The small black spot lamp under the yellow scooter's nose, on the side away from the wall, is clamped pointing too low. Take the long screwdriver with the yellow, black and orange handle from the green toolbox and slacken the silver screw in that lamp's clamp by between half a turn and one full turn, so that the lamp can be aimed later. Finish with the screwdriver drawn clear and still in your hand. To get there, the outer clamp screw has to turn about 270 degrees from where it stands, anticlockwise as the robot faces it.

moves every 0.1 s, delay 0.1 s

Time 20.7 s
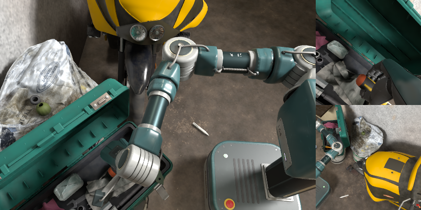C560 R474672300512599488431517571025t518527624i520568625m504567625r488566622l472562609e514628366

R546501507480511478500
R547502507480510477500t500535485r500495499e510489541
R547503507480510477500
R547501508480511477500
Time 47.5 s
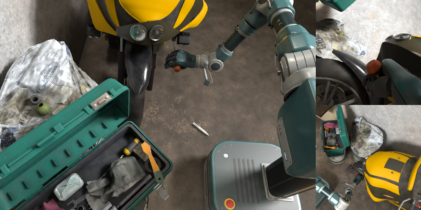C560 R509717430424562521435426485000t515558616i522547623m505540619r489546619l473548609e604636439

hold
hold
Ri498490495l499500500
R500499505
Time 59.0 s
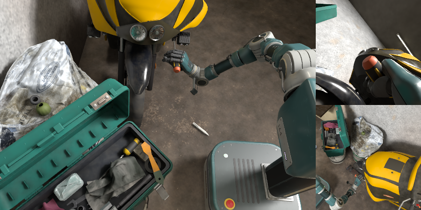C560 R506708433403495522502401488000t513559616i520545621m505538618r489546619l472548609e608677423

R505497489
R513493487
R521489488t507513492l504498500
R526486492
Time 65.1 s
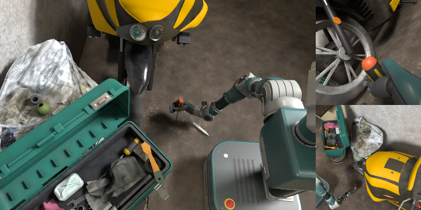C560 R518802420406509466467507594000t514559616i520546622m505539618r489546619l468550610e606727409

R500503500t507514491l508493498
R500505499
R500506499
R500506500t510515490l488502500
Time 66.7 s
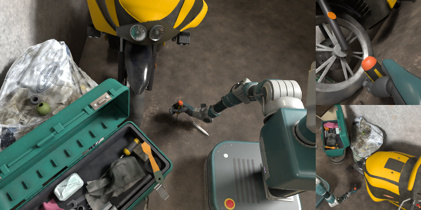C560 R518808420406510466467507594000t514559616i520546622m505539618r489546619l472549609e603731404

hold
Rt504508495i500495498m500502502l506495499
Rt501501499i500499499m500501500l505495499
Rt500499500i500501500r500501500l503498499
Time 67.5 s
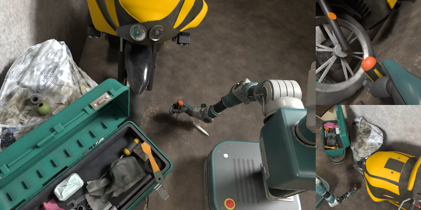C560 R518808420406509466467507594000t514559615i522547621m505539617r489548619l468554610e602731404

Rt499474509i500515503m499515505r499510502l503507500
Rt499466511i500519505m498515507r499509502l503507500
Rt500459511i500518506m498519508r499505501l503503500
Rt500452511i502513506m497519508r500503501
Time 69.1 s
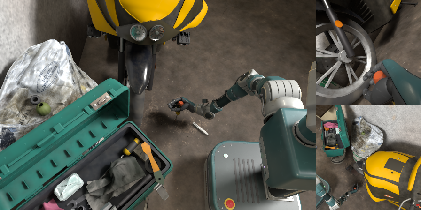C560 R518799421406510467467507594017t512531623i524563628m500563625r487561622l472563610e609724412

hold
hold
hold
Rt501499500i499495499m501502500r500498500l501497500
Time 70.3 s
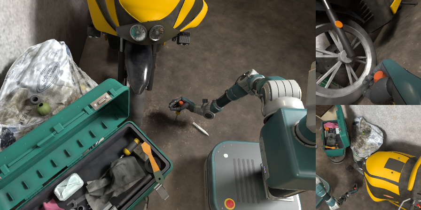C560 R519799421406510467467507594007t514532624i522551626m502557625r487551622l472553610e609724412

Rm501496500
Rm501496500
Rt501502500i499498499r500499500
Rt502513497i499493497m501499499r500496500l500496500
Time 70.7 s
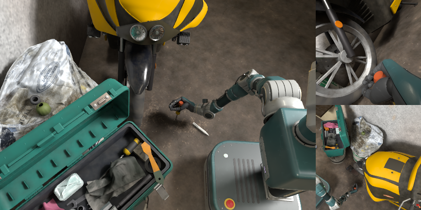C560 R519799421406510467467507594005t514532624i521551626m504553625r487551622l472553610e609724412

Rt503526490i498486494m501496497
Rt504533483i498482491m501493495l501497499
Rt504527486i499480490m500494497l502497499
Ri500477489m500495498
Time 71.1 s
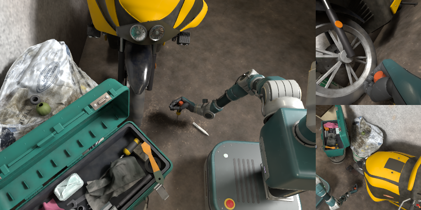C560 R519799421406509467467507594000t514543621i520550625m505550622r487547622l472549609e609724412

Rt505523489l500498499
Rt505524488i497478488m501494498
Rt506526487l499500500
Rm500494497
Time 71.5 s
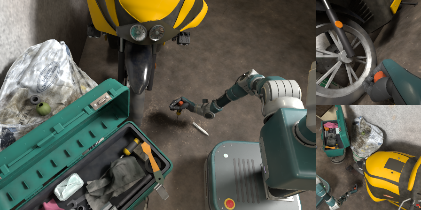C560 R518799421406509467467507594000t514543621i521547625m505549623r487547622l473547608e609724412

hold
hold
hold
Rt506525488
hold
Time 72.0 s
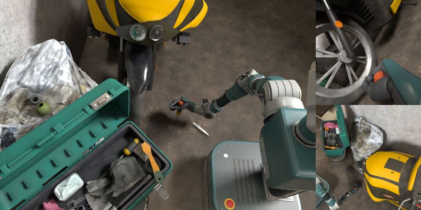C560 R518799421406510467467507594000t513543621i521547625m504549623r487547622l472548609e609724412

hold
Ri497478488
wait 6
Rt507525488
Rl499499500
hold
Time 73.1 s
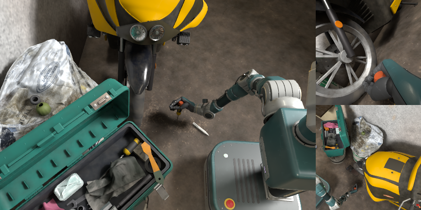C560 R519799421406509467467507594000t513544622i521548625m504549623r487547622l472548609e609724412

Ri497477487m501494497
hold
Rl500499499
hold
hold
Rl499500500
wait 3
Rt508525488
hold
R500500500
hold
R500501499
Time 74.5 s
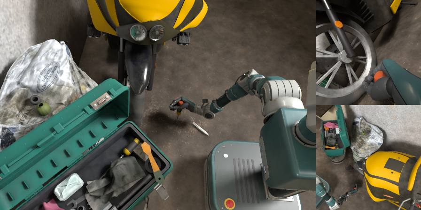C560 R519799422406510467467507594000t513544622i521548625m504549623r487547622l472548608e609724412

R500501499
R500501499l499499500
R500502499i497476487
hold
Ri497476487m501493497l501500500
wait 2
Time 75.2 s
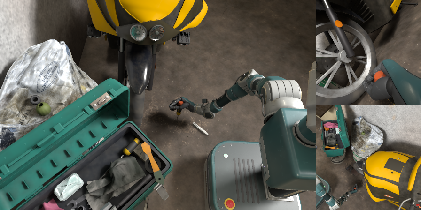C560 R518799422406510466467506594000t514544622i521549625m504548624r487547622l473548609e608724412

R500503498
R500504498
R500504497
R501505497
R501506497
R501507496
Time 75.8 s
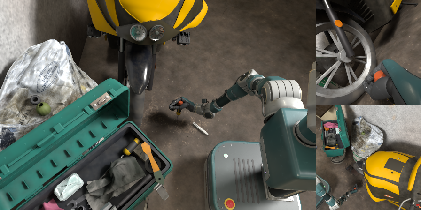C560 R518799422406511466467506594000t514544622i521549625m504548624r487547622l473548609e608724412

hold
Rt505529484i497479489
hold
hold
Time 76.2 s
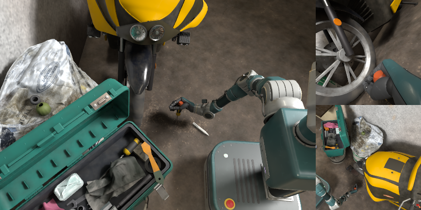C560 R518801421407511466467507594000t514544622i522548625m504548624r487547622l473548609e608725411

hold
R499499492505500501500t506527485
R498497485510500500500
R498497478515499500500
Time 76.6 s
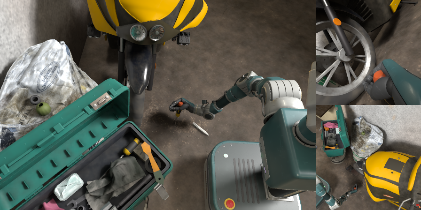C560 R518800420407511466467503594000t514545622i522548625m504548624r487547622l473548609e608726410

R499498476516499500500
R499499476516499500500
R499500480514499500500
R499502488509499500500
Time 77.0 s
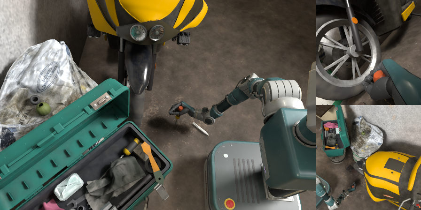C560 R518799412407518468465487593000t514545622i522549625m504548624r487547622l473548609e610727408

R500503494
R500504498i496478489
R500505499
hold
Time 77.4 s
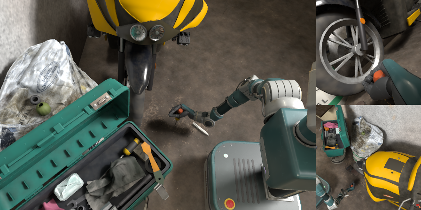C560 R517800409407521469465480591000t514545622i522549625m504548624r487547622l473548609e610728407

R501506499
hold
Rt505528485i496479489
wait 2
R501506498501500498500m501493496e496500501
R502507498501499494500e499497504
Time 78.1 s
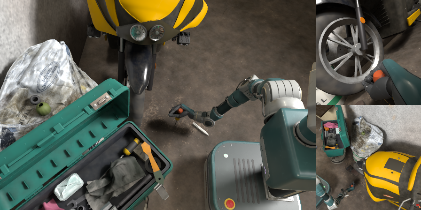C560 R517800409408522469464480591000t514545622i522549625m504548624r487547622l473548609e610727408

R502508499502499492500e502495505
R502507500502500492500
R502507500502500492500
R503506500502500492500
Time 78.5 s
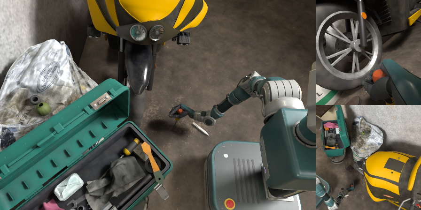C560 R518802409411535469462482591000t514545622i522549625m505549624r487547622l473548609e612724411

R503505499502499495500
hold
Rt505527485
R501503500
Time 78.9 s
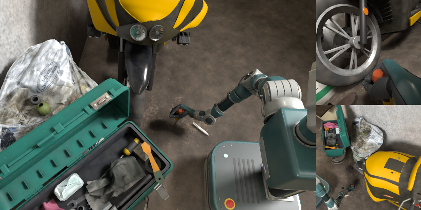C560 R518803409414540469460483590000t514545622i522549625m505549624r487547622l473549609e613723412

hold
R503504499501500499500
R507505499502501497500
R510507498503501496500
R512508498504500495500
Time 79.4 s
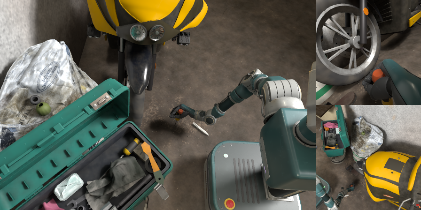C560 R520804409415543471460482590000t514545622i522549625m505549624r487547622l474550609e614723412

R511508498503500493500i496480490l498497499
R509508499502500491500
R506508499502500492500
R504507499501500494500
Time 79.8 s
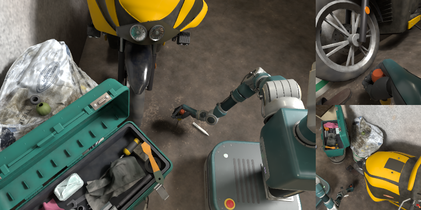C560 R523805409418551473459481589000t515545622i522549625m505549624r487547622l474551610e616721413

R503507498l497496499
Ri496478489l499497499
hold
R503506498
R503503499
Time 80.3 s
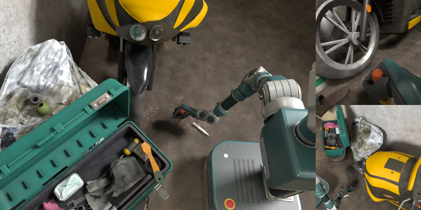C560 R523805409420554474459482589000t515545622i522549625m505549624r487547622l475551610e617720414

R503498499
R502492499l498496499
R500486500
R499481501t504521490i497482492m499494497
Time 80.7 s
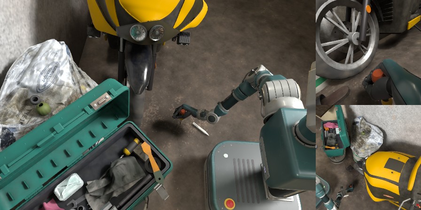C560 R524803408420554473458483589000t514545622i522549625m505549624r487547622l473550610e618719415

R500482500t504518492i497484493m499495498l501498499
R500489500
hold
R500499500
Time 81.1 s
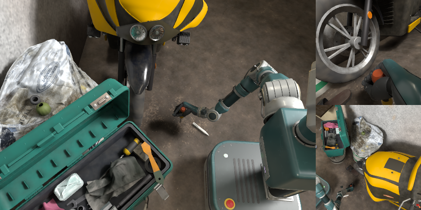C560 R523798409420554473459483589000t514544622i523548625m504548624r487547622l473550610e619715418

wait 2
R501499500
R501494500e497494502
R500488500e497487501
R499481500e498481500
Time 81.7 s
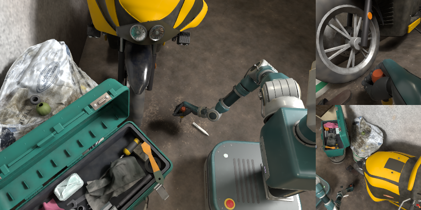C560 R523795409420554473459482589000t514544622i523548625m504548624r487547622l473550610e619712418

R500476499e500478500
R500471499t505523489i496483492m501495497l502498499e501474503
R500473500t505526487i495482491m501494497e500475502
R500475500t506527486i496480490m501493496e500476501
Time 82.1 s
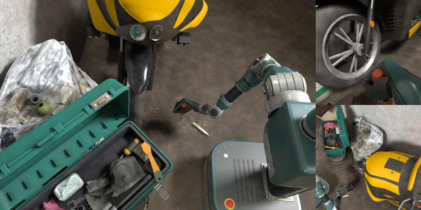C560 R523785409420554473459483589000t514545622i522549625m505548624r487547622l474551610e619703419

R500476500t506528484i497479489e500477500
R500476500l501498499e500477500
R500477500t506528485e500478500
R500479499e499479499
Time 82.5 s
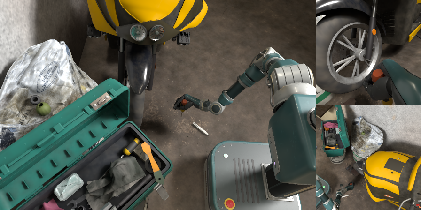C560 R523777409420554473459483589000t514545621i521549625m505549625r487547622l474551609e619695419

R500479499e499479499
R500477500e500478500
R501477500e500478500
R501477500l500498499e500478500
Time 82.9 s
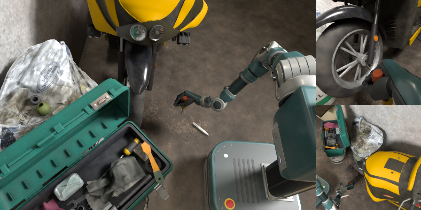C560 R523767409420554473459483589000t514545621i521549625m505549625r487547622l474551609e619684419

R500477499e499478500
R500478500e499478500
R500479500e499479499
R500483500e499482497
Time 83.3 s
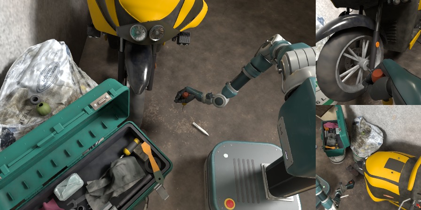C560 R523758409420554473459483589000t514545621i521549625m505549625r487547622l473551609e619675419

R500489499e499488497
hold
hold
hold
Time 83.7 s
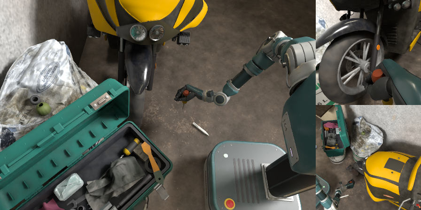C560 R523756408420554473459483589000t514545621i521549625m505549625r487547622l473551609e618673418

R500498500
hold
hold
R501491502502501501500
R501479504506503503500
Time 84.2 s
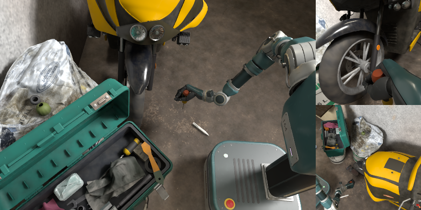C560 R523755409420554473459483589000t514545621i521549625m505549625r487547622l473551609e618672418

R500464507512506506500l501499499
R499452508518509509500
R498450507522511511500
R496455504523512512500l500499500
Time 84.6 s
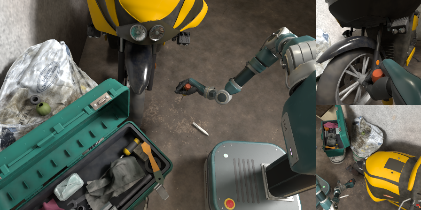C560 R523738413412548494472458586000t514545621i521549625m505549625r487547622l474551609e622669420

R495462501523512513500e499516487
R493467499524512513500l500499500
R492472497524511512500
R492476496524512512500
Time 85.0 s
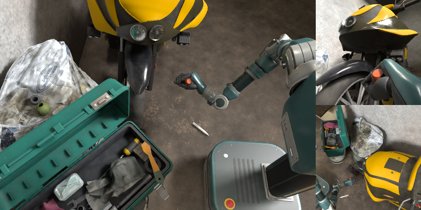C560 R520723414407529522495429571000t514545621i521549625m505549625r487547622l473552609e622676414

R492479495523512512500
R491481494523512512500
R490482495523511512500
R490483496524511512500
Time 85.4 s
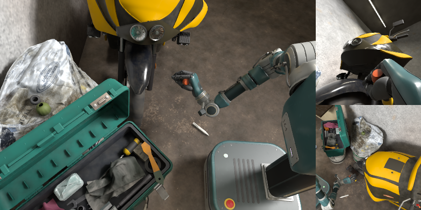C560 R517715413409506541515413547000t514545621i521549625m505549625r487547622l473552609e617684407

R490484498524511512500
R490483501523512512500
R490483506523512512500e470513483
R489483512523511512500e469513481
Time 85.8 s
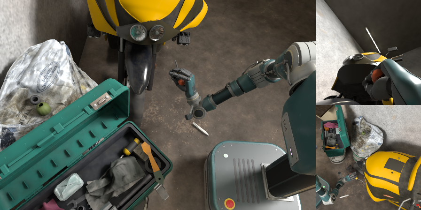C560 R513707413418476552536408513000t514545621i521549625m505549625r487547622l473552609e607691400

R491487518519509509500e473510485
R494491522512506506500e479505491
R498495517506503503500e488502496
R500497508
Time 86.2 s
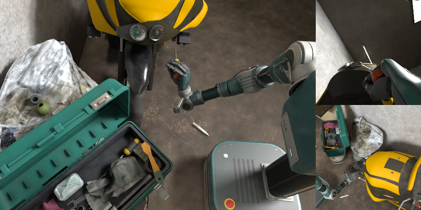C560 R510702421428454552547413487000t514545621i521549625m505549625r487547622l473552609e595695393

hold
hold
hold
R499501505499499500500
R498502510498498499500
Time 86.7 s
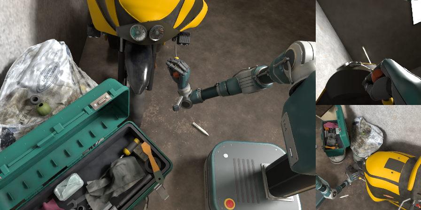C560 R510702422428454552547413487000t514545621i521549625m505549625r487547622l473552609e595695393

R498501512i497479489
R499498509
R500498505
hold
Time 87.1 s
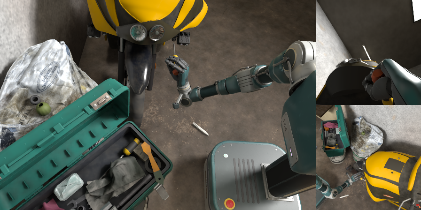C560 R509702426427455551547412489000t514546621i522548625m505549625r487547622l473552609e594695394

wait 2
R501499499
R501499500501500501500
R501499501
R501499501
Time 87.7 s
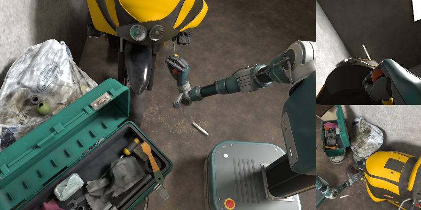C560 R509702427427454551547413489000t514546621i522548625m505549625r487547622l473552609e593695394

R501498501
R501498502
R500498502
R500498502
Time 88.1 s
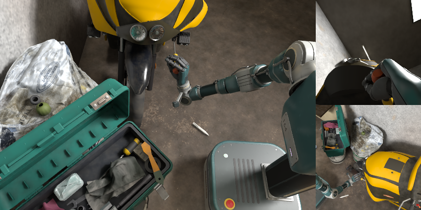C560 R510702427427454551547413489000t514546621i522548625m505549625r487547622l473552609e593695395

R500498502
R501498502
R501498502
R501498502
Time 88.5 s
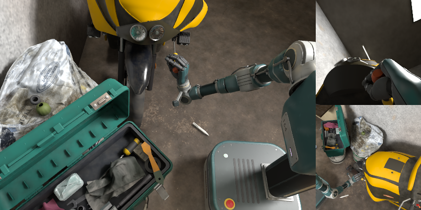C560 R510702428427454551547413489000t514546621i522548625m505549625r487547622l473552609e593694395

R501499499
hold
R500499499
hold
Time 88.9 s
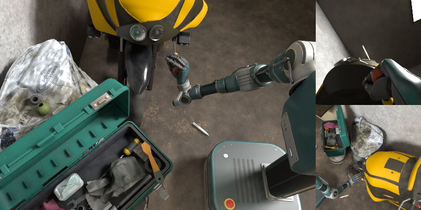C560 R510702428427454551547413489000t514546621i522548625m505549625r487547622l473552609e593694395

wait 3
R501499501t507528484l501499499
R501499502
R500499504
R500499504t507527485l499500500
hold
hold
